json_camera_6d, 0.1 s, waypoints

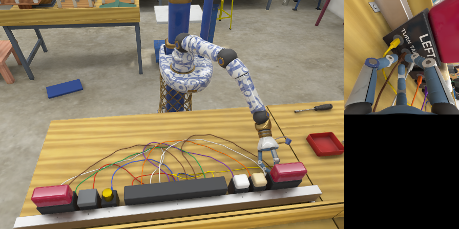R 454 250 1042, 10 95 -28, -83 -8 -56, 19, tips 0 -18 147, 14 8 147, -15 8 146. Base. Camera 962, 2 -70 -72
{"arm": {"position": [0.454, 0.250, 1.042], "rotation": [0.554, -0.291, -0.780, -0.826, -0.076, -0.558], "gripper": 0.019, "thumb": [0.000, -0.018, 0.147], "index": [0.014, 0.008, 0.147], "middle": [-0.015, 0.008, 0.146]}, "base": [0.000, 0.000, 0.000]}

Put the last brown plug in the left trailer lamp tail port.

{"arm": {"position": [0.453, 0.249, 1.043], "rotation": [0.554, -0.287, -0.782, -0.827, -0.077, -0.557], "gripper": 0.010, "thumb": [0.000, -0.012, 0.147], "index": [0.010, 0.005, 0.147], "middle": [-0.011, 0.006, 0.147]}, "base": [0.000, 0.000, 0.000]}
